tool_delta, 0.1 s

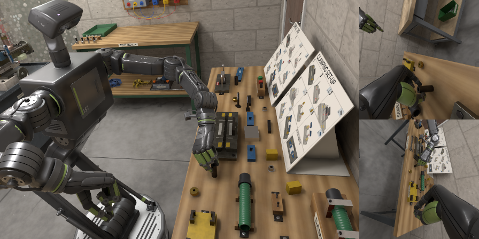R -217 503 413, 27 91 -30, 68 4 73, 0, tips 14 37 123, 19 48 125, 6 44 68, -10 41 60, -22 40 55. L 37 657 706, 40 86 -31, 62 0 79, 9, tips 15 -29 124, 15 -63 125, 7 -44 75, -10 -40 66, -22 -39 60. Base. Camera 703, -6 54 84, 99 12 0

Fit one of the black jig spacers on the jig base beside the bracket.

R500500500t501504499i500501500m500500500r500500500l501500501 L500500500500500500491t500496500i501505500m500500500r500500500l500500500
